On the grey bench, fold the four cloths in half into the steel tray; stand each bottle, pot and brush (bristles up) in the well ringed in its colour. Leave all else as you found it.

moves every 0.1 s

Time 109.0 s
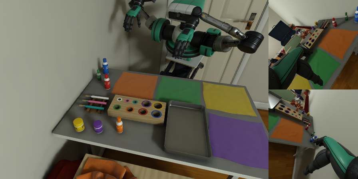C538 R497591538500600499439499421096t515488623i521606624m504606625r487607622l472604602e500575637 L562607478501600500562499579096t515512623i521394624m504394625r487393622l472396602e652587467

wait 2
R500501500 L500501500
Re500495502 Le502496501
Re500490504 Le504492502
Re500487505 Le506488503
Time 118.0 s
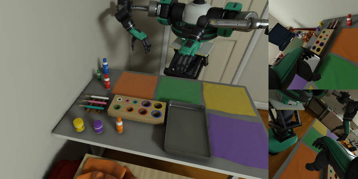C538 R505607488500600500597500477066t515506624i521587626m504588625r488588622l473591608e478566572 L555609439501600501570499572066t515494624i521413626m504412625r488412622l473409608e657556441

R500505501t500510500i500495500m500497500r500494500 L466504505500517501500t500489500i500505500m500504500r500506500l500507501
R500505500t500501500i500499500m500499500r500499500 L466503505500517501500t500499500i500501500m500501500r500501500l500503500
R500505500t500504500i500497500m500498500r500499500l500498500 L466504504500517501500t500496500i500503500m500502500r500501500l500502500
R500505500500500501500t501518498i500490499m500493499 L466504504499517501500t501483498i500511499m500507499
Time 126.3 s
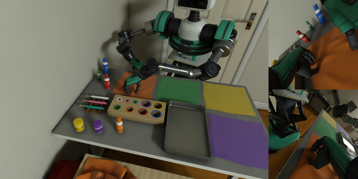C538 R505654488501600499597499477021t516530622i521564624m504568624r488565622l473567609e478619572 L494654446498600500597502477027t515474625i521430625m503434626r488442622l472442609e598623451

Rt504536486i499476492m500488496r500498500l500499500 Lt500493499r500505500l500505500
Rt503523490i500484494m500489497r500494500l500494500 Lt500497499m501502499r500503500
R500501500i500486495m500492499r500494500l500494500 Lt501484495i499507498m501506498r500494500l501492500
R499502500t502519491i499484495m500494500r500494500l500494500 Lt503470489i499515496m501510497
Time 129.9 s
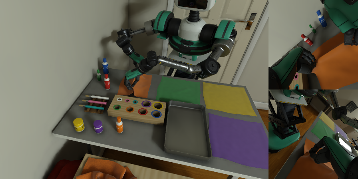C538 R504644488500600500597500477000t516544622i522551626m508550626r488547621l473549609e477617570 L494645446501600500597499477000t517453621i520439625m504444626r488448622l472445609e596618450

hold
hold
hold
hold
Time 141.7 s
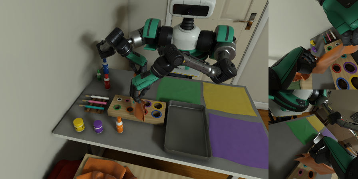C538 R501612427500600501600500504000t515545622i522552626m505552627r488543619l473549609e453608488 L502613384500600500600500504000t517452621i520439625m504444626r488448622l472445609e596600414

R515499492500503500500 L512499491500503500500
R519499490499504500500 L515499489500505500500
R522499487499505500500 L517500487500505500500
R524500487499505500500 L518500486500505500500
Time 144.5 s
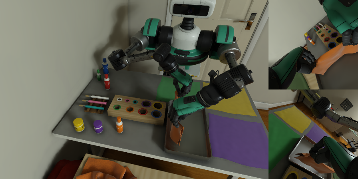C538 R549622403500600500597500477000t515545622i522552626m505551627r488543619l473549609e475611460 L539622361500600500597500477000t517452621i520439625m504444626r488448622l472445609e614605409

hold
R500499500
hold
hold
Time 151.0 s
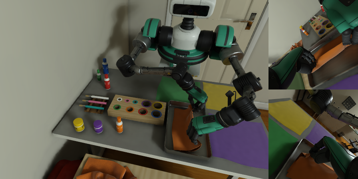C538 R569641397500600500597500477000t515545622i522552626m505551627r488543619l473549609e487618454 L559641356500600500597500477000t517452621i520439625m504444626r488448622l472445609e630616411

R508508499 L508508499
R507508499 L507508499
R506509499 L507508499
R506509499500500500500 L506508499
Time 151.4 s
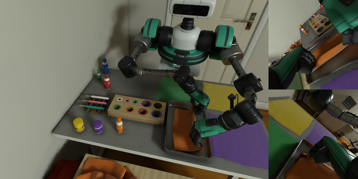C538 R572644397500600500597500477000t515545622i522552626m505551627r488543619l473549609e489619453 L562645355500600500597500477000t517452621i520439625m504444626r488448622l472445609e632618411

R506508499 L506508499
R506507499 L505508499
R505506499 L505507499
R503505499 L503505499
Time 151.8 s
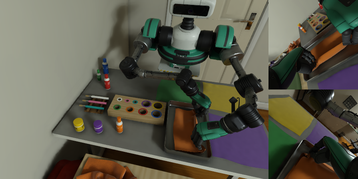C538 R575647396500600500597500477000t515545622i522552626m505551627r488543619l473549609e491620453 L565648355500600500597500477000t517452621i520439625m504444626r488448622l472445609e633619412

R502503500 L502502499
L501501500
hold
hold
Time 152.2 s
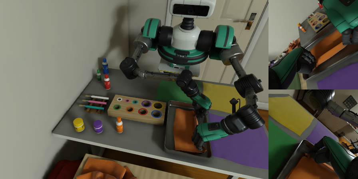C538 R575648396500600500597500477000t515545622i522552626m505551627r488543619l473549609e491621453 L565649354500600500597500477000t517452621i520439625m504444626r488448622l472445609e634619412

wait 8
Rt504524487i497480491m499491494r499504501l499503500 Lt502480489i500516494m501508495r500497500l500497500
Rt502503497i499498497m499505498r499515502l498512501 Lt500500499i500505498m501498498r500491500l499493500
R501500500t501484502i499513500m499514499r498523502l499518501 Lt498518503i501495500m500489499r500490500l500489500
Rt501479503i499515499r499519502l500514500 Lt498523504i500493501m500489500r500487500l500488500
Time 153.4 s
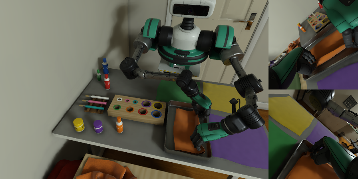C538 R575648396500600500597500477005t515538622i521559626m504559625r487561621l471564610e491621453 L565649354500600500597500477009t516461622i521437625m504437625r488439622l472436609e634619412

Rt501477504i499515499m500513500r500512500l501506499 Lt498522503i500491501m500490500l500491500
Rt500490501i500507499m500511500r501505500l501505499 Lt500510501i500496500m500496500l501495500
Rt500498500i500501500m500510501 Lt500502500
Rt500502500m500508501 Lm500501500
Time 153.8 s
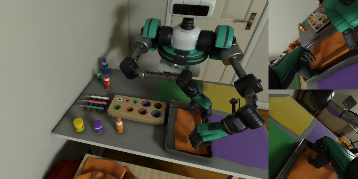C538 R575648396500600500597500476030t515524624i521569625m504568624r488568622l472570609e491621453 L565649355500600500597500477030t515476624i521431625m504431625r488431622l473430609e634619412

R501500500 L501499500
R502500500 L502499500
hold
R503500500m500505502 L502500500
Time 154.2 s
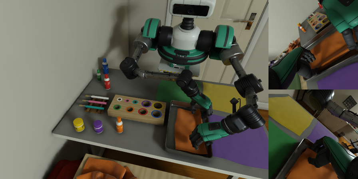C538 R575648396500600500597500476029t515525625i521568625m504569624r488569622l472570609e491621453 L566649355500600500597500477029t515475624i521431625m504432625r488431622l473430609e634619412

Rm500504502
R503500499 L502499499
L502499499
R502501500 L502499500501500500500
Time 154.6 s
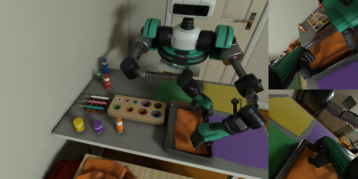C538 R576648396500600500597500476029t515525625i521568625m504570625r488569622l472570609e492620452 L566649354500600500597500477028t515475624i521431625m504432625r488431622l473430609e634619412

R502501500 L501500500
L501500500
Rm500503502
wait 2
R501501500m500503501
hold
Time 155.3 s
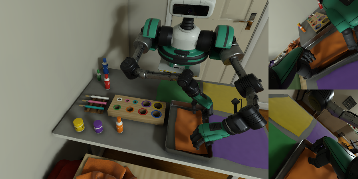C538 R576648396500600500597500476028t515525625i521568625m504569626r488569622l472570609e492620452 L566649354500600501597500477028t515474624i521431625m504432625r488431622l473430609e634619412

R499497500m500503500 L499495500
R498492501 L498490500
R496484503500499501500 L496483502499500500500
R496478505m500498499 L496478505
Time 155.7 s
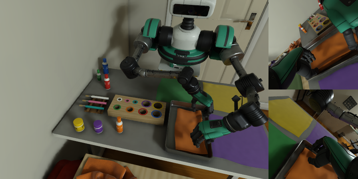C538 R575643396500600500597500477030t515525625i521568625m504571626r488569622l472570609e491619452 L566644355500600500597500477028t515475624i521431625m504432625r488431622l473430609e634618412

R503476510m500497499 L502476509
R512478515e501489496 L510477514
R523485519e506492494 L521485518
R530494521500501500500e511496494 L529493521500501500500e534506510
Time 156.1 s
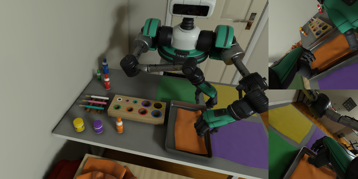C538 R581636403499600500597501477028t515525625i521568625m504569625r488569622l472570609e492615450 L571636361500600499597500477028t515475624i521431625m504432625r488431622l473430609e639618412

R535499522 L534499522e538507513
R535499522 L535499522
R534500522 L535501522501501500500
R534499522500501499500 L534500522
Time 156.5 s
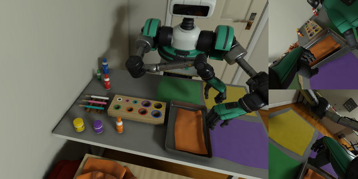C538 R594636410499600500597501476028t515525625i521568625m504569625r488569622l472570609e499615448 L583636368500600499597500476028t515475624i521431625m504432625r488431622l473430609e654620418

R534499522 L534500522
R534499522 L534500522501501499500
R531500520e519490494 L531500519
R526500517500501500500e514483493 L526499516
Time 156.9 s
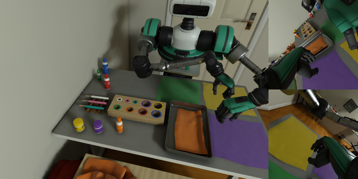C538 R608636419500600500597500476028t515525625i521568625m504569625r488569622l472570609e507614445 L597636377501600499597499475028t515475624i521431625m504432625r488431622l473430609e667620426

R519500512e510483494 L519499513
R514500509e507488496 L514500510500501500500
R508499505e504493498 L508500505
hold
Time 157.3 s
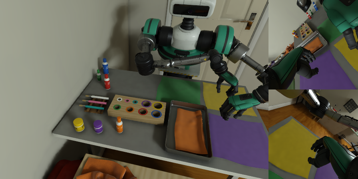C538 R614636423500600500597500475028t515525625i521568625m504569625r488569622l472570609e511608443 L603636381500600499597500474028t515475624i521431625m504432625r488431622l473430609e674619431

L500500501501500500500
hold
hold
B494502501
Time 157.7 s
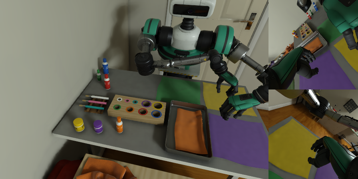C538 R614636423500600500597500475028t515525625i521568625m504569625r488569622l472570609e510608443 L603636381500600500597500474028t515475624i521431625m504432625r488431622l473430609e674619431

L500500500 B481505502
B465509503
B453512504
B445514505
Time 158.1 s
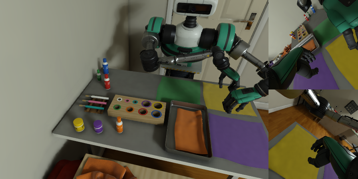C538 R621636433500600501597500475028t515525625i521568625m504569625r488569622l472570609e518608453 L611637392500600500597500475028t515475624i521431625m504432625r488431622l473430609e681619442

B444514506
B448513505
B457511504
B470508503
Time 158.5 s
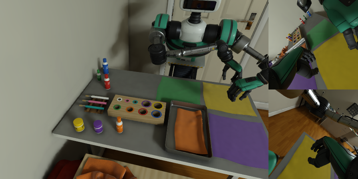C538 R636636455500600500597500477028t515525625i521568625m504569625r488569622l472570609e530608471 L626636413500600500597500476028t515475624i521431625m504432625r488431622l473430609e694619462

B486503502
hold
hold
hold
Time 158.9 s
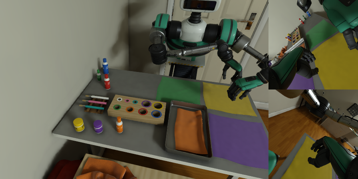C538 R636636455500600501597500477028t515525625i521568625m504569625r488569622l472570609e532608474 L626637413500600500597500476028t515475624i521431625m504432625r488431622l473430609e696619466

hold
hold
hold
hold
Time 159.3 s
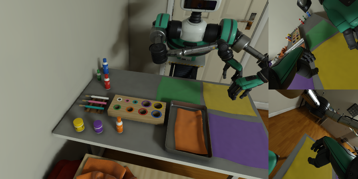C538 R636636456500600500597500477028t515525625i521568625m504569625r488569622l472570609e532608474 L626636414500600500597500476028t515475624i521431625m504432625r488431622l473430609e696619466

hold
hold
hold
R500502501t500495500i500505500m500505500r500506500l500506500 L500502501t500506500i500494500m500493500r500493500l500493500
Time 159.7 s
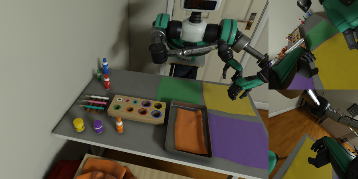C538 R636636456500600500597500477029t515525625i521568625m504569625r488569622l472571609e532608474 L626636414500600500597500476029t515475624i521431625m504432625r488431622l473429609e696619466

R500505501t500489500i500511500m500511500r500511500l500511500e497495499 L499505500t500512500i500488500m500488500r500488500l500489500
R500509501t500488500i500513500m500512500r500512500l501510500e496493499 L499509500t500512500i500488500m500488500r500488500l500488500
R499512501r500508500l501507500e495494500 L499512501
R499515501i500504500l500504500e495495500 L499515501
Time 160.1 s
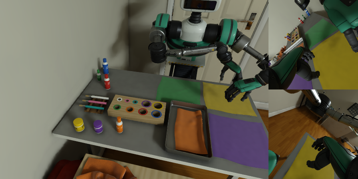C538 R636640456500600500597500477053t515513625i521582625m504581625r488582622l473583609e531606474 L626640414500600500597500476054t515487624i521418625m504419625r488418622l473416609e696620467

R500517502e494492500 L498517501
R500519502t500499500e495492499 L498519501500500501500
R499518501500500499500e496497500 L498518501
R499516501 L499517501
